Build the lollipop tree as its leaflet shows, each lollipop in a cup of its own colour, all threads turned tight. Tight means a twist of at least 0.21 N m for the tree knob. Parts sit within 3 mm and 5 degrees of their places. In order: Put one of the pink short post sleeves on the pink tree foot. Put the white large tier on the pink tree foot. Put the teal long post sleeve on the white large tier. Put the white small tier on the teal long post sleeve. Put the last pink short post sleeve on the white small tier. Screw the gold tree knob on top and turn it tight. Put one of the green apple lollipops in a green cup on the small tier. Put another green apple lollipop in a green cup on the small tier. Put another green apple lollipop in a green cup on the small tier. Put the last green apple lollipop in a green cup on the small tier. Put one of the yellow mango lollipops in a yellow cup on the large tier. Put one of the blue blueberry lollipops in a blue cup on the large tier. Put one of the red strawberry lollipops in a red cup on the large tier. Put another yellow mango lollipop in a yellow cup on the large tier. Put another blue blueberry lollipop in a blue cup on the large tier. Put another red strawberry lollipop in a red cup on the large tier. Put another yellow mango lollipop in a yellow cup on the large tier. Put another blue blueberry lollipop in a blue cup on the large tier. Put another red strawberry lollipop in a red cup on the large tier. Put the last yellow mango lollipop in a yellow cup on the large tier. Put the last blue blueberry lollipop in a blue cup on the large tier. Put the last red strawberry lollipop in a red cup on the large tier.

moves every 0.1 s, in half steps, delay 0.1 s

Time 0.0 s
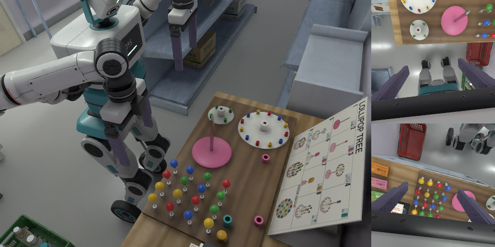C547 R460636364500600500534500594128e388584352 L494624446500600500466500406128e496572519

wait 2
R498500498500502500500
R495500495500504500500
R493500493502508498500
R489500492503510496500e484506499
R486498489503514496500e480506501
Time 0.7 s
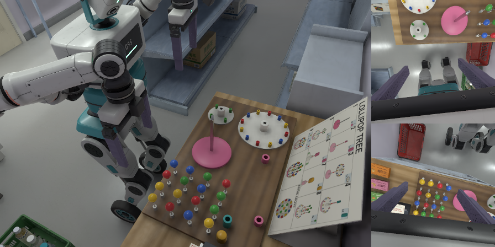C547 R460636363500600500536500593128e387585352 L494624446500600500466500406128e496572519

R484500489502516498500e478510500
R482502487505518497500e476514498
R482502487507520497500e472518497
R480504486507522497500e472520497
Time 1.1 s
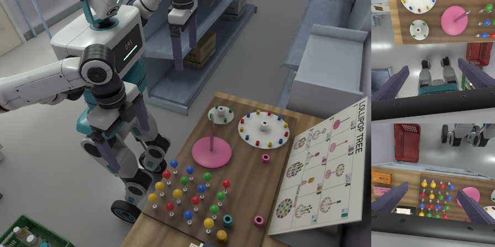C547 R456636360503600503548496588128e381587352 L494624446500600500466500406128e496572519

R478506488507524497500e470524497
R479508490509524495500e470530495
R481512493511524496500e472532495
R483514495513524498500e477534494
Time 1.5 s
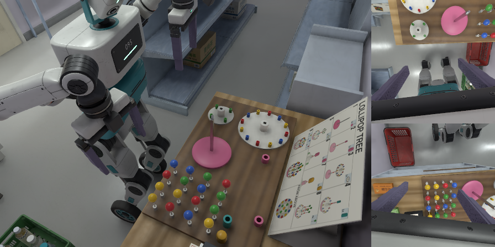C547 R452638358508599509563488577128e374593351 L494624446500600500466500406128e496572519

R486514500514524498500e481538493
R489516504514524498500e483540493
R492518509514522498500e487542492
R498518514516520499500e492546490
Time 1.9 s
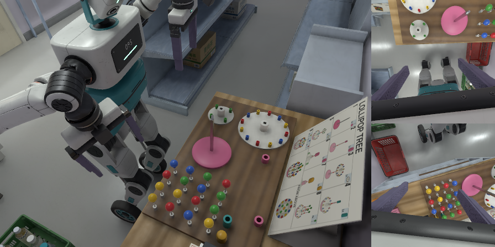C547 R449640357512598516574480564128e370602349 L494624446500600500466500406128e496572519

R501520518516518501500e500544490
R506520521516516501500e506546489
R512516526516514503500e515546486
R515512529514512502500e525542484
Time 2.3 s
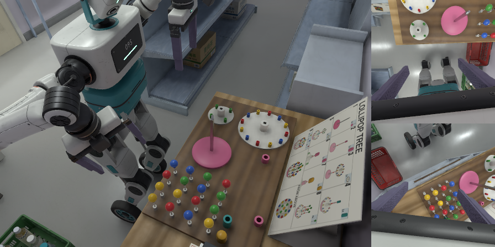C547 R448645361516595526583472549128e369613347 L494624446500600500466500406128e496572519

R517512531513510504500e527536484
R520508536511508506500e533532487
R522506538509506506500e539528486
R522502538507504507500e541520489 Le500500502
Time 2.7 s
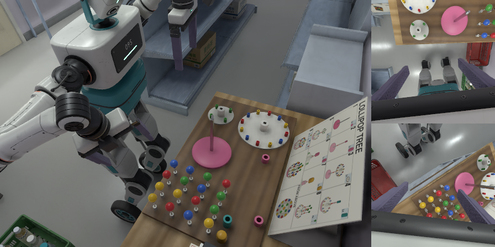C547 R453648368516592535588470537128e375621344 L494624446500600500466500406128e496572519

R522500538503504507500e542512489
R521496540501504508500e548502490 Le500500502
R520494538498502510500e546494492 Le500500502
R517492533495502507500e543490495
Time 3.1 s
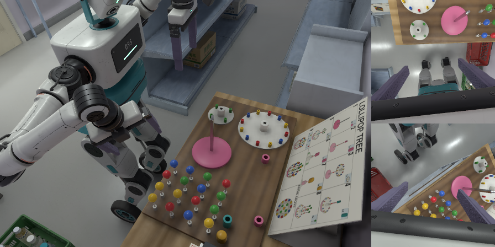C547 R457648377512592537591474533128e385624341 L494624446500600500466500406128e496572519

R513492529493504507500e541484497 Le498498500
R512492526490504508500e539478499
R510490524488506508500e538472501
R509490520486506508500e532468502
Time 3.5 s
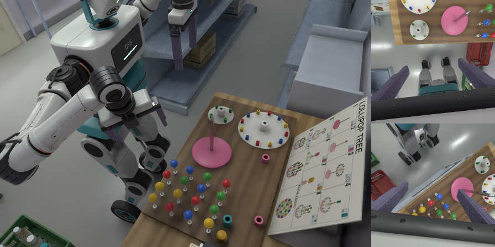C547 R461646384507595532593482532128e395620341 L494624446500600500466500406128e496572519

R505490515487506506500e526470502
R504490511487506506500e526470504
R503490509485508505500e521466506
R503488507485508504500e517466507
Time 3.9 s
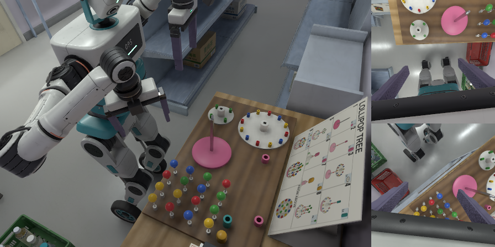C547 R462644387503598521595491529128e402613341 L494624446500600500466500406128e496572519

R501490504485508504500e511468506
R500492500487508502500e513472508
R500492498487506502500e509474508
R498492498489506502500e507476507
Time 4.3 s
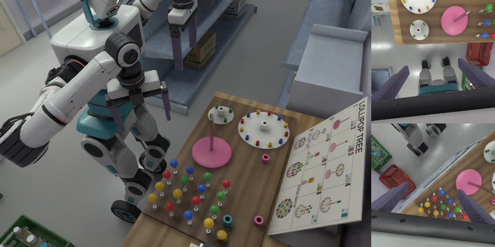C547 R462642388501600510597497523128e405606343 L494624446500600500466500406128e496572519

R498492500490506500500e505478507
R498494500492506501500e503484505
R498496498494504501500
hold
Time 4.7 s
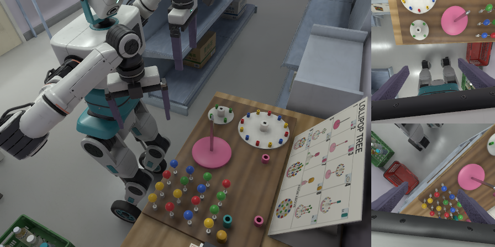C547 R462640388501600502598499519128e407601344 L494624446500600500466500406128e496572519

hold
hold
B502500499
B512500495
B528500490
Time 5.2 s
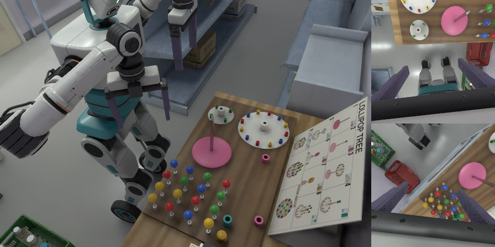C547 R462640387500600500598500518128e407601344 L494624446500600500466500406128e496572519

B541499485
R507502497500502502500 B545499483
B540500484
B528500489
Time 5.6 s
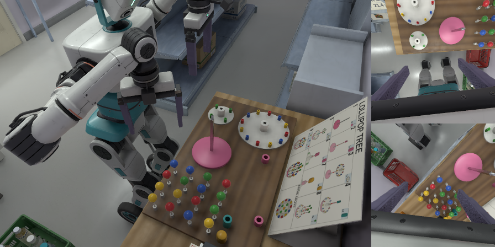C547 R473640379500600500599500513128e416601339 L508624436500600500462500407128e512572510

B512500495
hold
hold
hold
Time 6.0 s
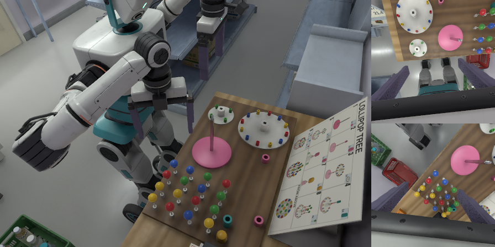C547 R478640375500600500599500511128e421600336 L514624432500600500460500408128e520572505

hold
hold
R500500500
hold
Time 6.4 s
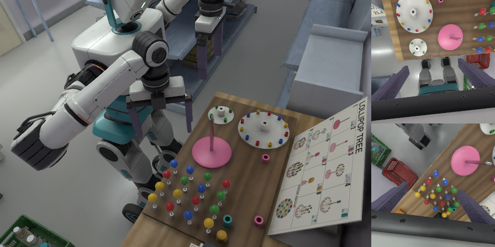C547 R478640376500600500599500511128e420600336 L514624432500600500460500408128e520572505

hold
R521510498504508499489 L501506520
R545520498506518499468 L500510545
R567530499510524500500 L504514570
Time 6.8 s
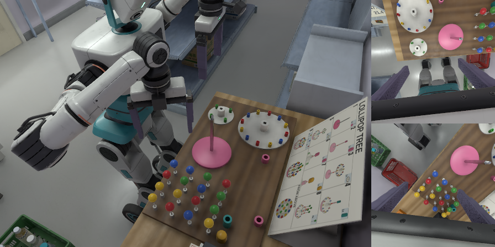C547 R478640376500600501599500510128e421601336 L514624432500600500460500408128e520572507

R583538500513530498460 L505518588
R587540501515534496464 L502520596e510512595
R585538501515534496465 L501522598e504516596
R584538504513534496500 L501522598e502524594
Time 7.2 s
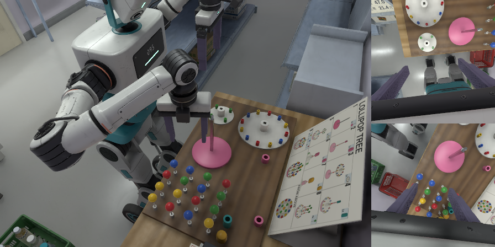C547 R497648375502599511599500486076e430603337 L514628452500600499460499408128e524574525

R586538509513534494486 L502522596e498528591
R585538511513534494500 L501520598
R587540511514534492500 L501520598
R595542516512534490500e542510513 L504522596
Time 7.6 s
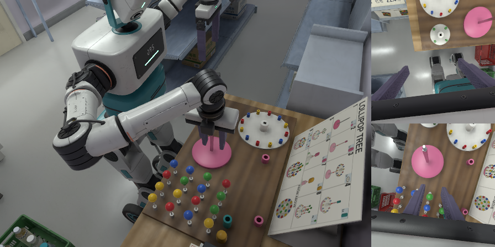C547 R513656376507598519593500464042e440605339 L515633470500600499460499408128e523581547

R598544521512534490500 L504522596
R597542527510534488500 L501520598
R596542529510534488500 L502520596
R594540532510536488500 L503520590
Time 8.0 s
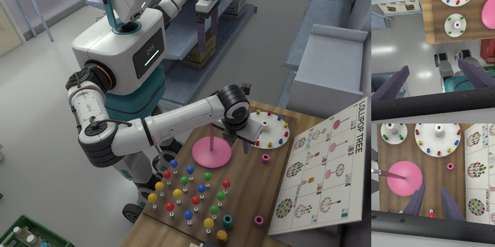C547 R536667381520595525579499439042e451608342 L515638495500600499460499408128e518593567

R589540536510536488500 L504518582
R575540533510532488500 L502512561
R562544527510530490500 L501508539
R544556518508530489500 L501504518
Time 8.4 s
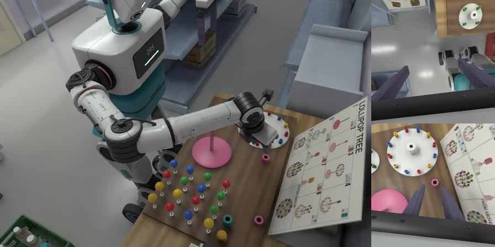C547 R554675387532591525563499422042e461613348 L516642511500600499460499408128e510606581

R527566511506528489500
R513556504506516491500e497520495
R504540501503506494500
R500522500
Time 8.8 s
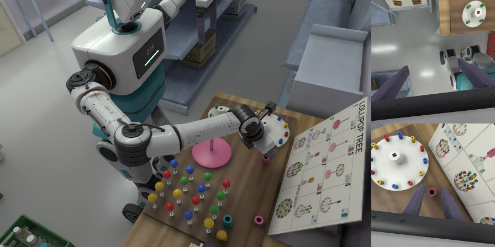C547 R562689391544587522545500411042e463618349 L516643514500600500460500408128e509607582

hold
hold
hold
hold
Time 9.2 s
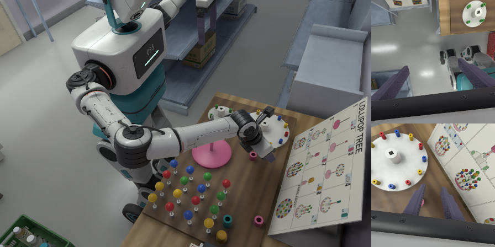C547 R562692391545587522544500410042e463620348 L516643514500600500460500408128e509607582

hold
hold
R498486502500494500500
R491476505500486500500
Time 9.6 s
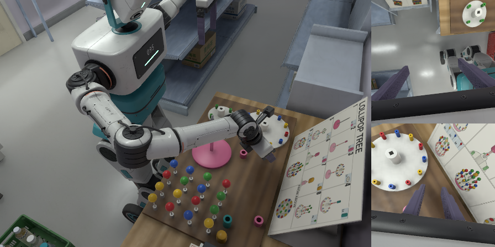C547 R562691391545587522544500410042e463619348 L516642514500600500460500408128e509607582

R478478508500478500500
R465486512500474500500
R448494517500470500500
R436500519500468502500
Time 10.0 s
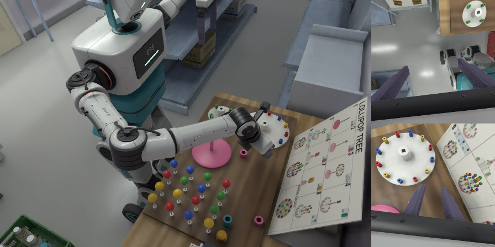C547 R558687393541586529557500418042e460619346 L516642514500600500460500408128e509607582

R440504518500470502500
R455508516502476500500
R472518509502486500500
R487524504
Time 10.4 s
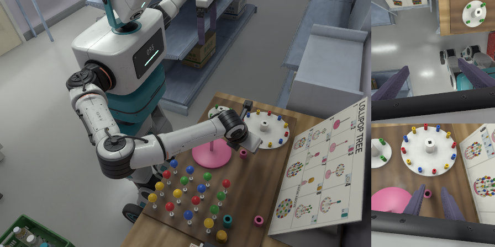C547 R546687396535587536573499431042e454621342 L516642514500600500460500408128e509607582

R496518501
R500506500
hold
hold
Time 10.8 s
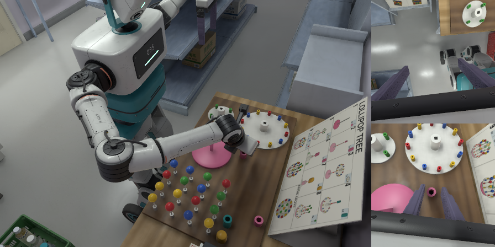C547 R544691397533586538575500434042e453623342 L516642514500600500460500408128e509607582

R497518504
R495536505
R495538503
R500528500e504502501
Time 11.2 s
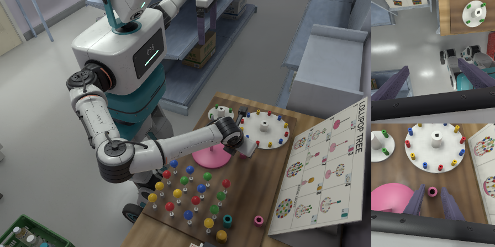C547 R543695398533587538575500434042e453624342 L516642514500600500460500408128e509607582

R500516500e504498503 Le495496503
Re500500500
hold
R500500500500500500475
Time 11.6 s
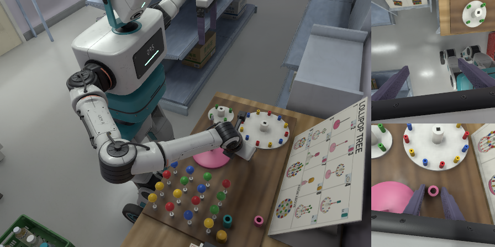C547 R543699398533586538575500434042e454625342 L516642514500600500460500408128e509607582

hold
hold
hold
hold
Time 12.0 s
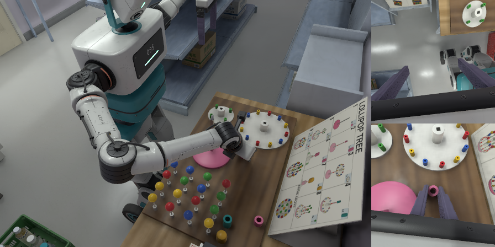C547 R543699398533586538575500434024e454625342 L516642514500600500460500408128e509607582

hold
hold
R500500500500500500490
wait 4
R500480500
R500456500
R500428500
R498410500
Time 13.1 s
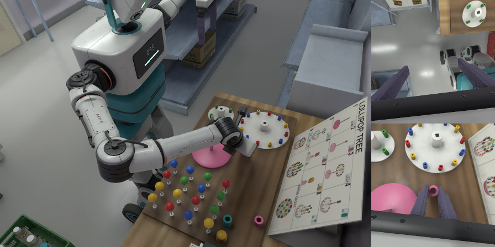C547 R543692398533586538575500434024e453623342 L516642514500600500460500408128e509607582

R494400501
R486400502
R471404505
R456410509e469458493
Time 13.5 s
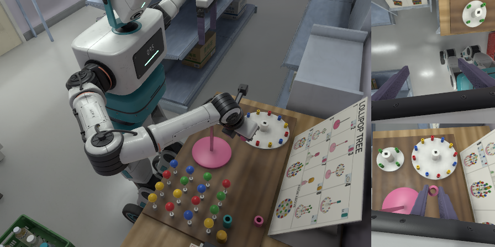C547 R541670398533586538575500434024e451615341 L516643514500600500460500408128e509607582

R446414509
R439418510
R437420509
R437422509
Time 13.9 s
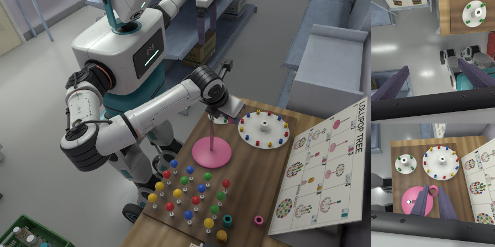C547 R528651400534586537575499434024e442607339 L516643514500600500460500408128e509607582

R443434510
R452452508
R464488506
R477524504
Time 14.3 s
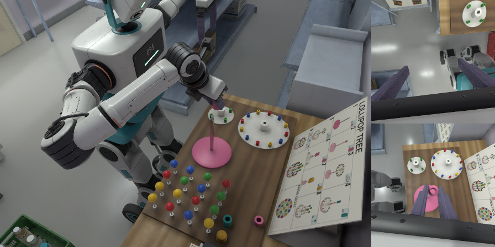C547 R516638402534586537575499434024e434602338 L516642514500600500460500408128e509607582

R489538502e487508496
R498536500
R500520500
hold
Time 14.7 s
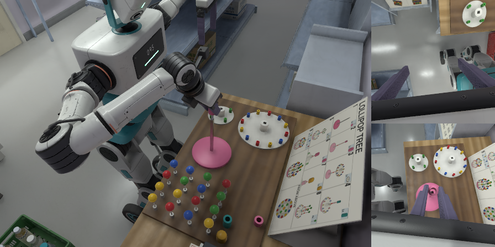C547 R514646403533586538575500434024e431604337 L516643514500600500460500408128e509607582

R500500500
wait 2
R500504500
R500508500
hold
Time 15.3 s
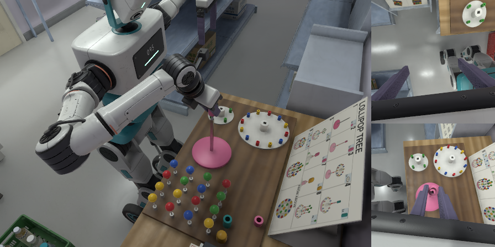C547 R514646403533586538575500434024e431605336 L516642514500600500460500408128e509607582

R500504500
R500512500
R498522500
R500526500
